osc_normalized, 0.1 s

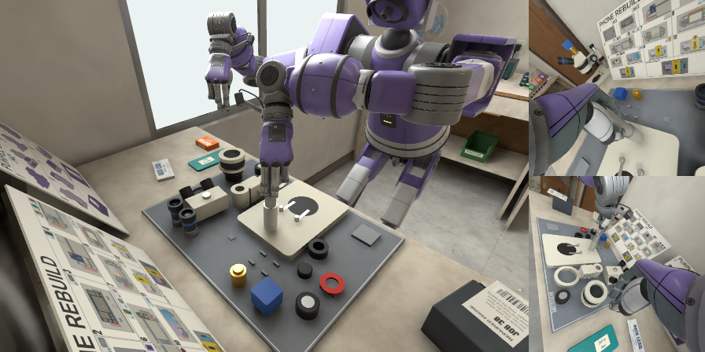R 446 -310 218, 0 0 -100, 76 65 0, 4, tips 15 37 125, 24 56 125, 6 57 125, -10 40 66. L 571 0 147, 0 0 -100, -70 -72 0, 17, tips 15 -31 124, 24 -63 125, 6 -64 124, -10 -40 60. Base. Camera 932 361 514, -58 -60 -55, -72 69 -1

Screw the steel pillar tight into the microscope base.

[0.000, 0.000, 0.000, 0.000, 0.000, 0.000, 0.91, 0.000, 0.000, 0.000, 0.000, 0.000, 0.000, 0.000, 0.000, 0.000, 0.000, 0.000, 0.000, 0.002, 0.004, -0.001, 0.006, 0.012, -0.274, 0.96, 0.000, 0.000, 0.000, 0.000, 0.000, 0.000, 0.000, 0.000, 0.000, 0.000, 0.000, 0.000, 0.000, 0.000, 0.000]
